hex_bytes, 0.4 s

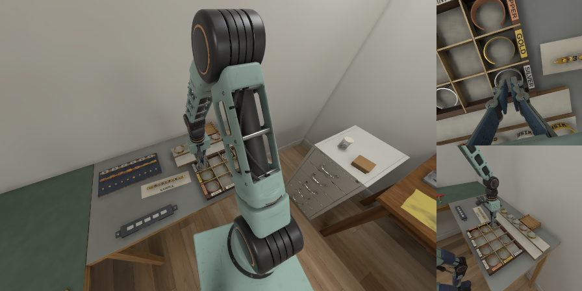R -88 635 439, 1 100 -2, -90 1 -43, 9. Camera 683, 0 75 66, 100 0 0

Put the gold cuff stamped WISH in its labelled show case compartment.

55496B5B48027ED74CEE8
